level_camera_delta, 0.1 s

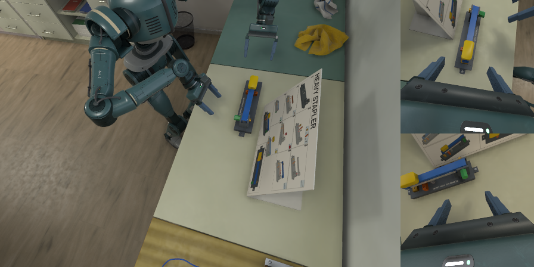R -25 735 533, 57 79 -23, -37 0 -93, 80. L 172 692 735, -17 78 -60, -96 1 29, 99. Base. Camera 851, -10 88 47, 99 11 0

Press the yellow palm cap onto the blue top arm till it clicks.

R500500500500500500500 L505490516500500500511 B500500500
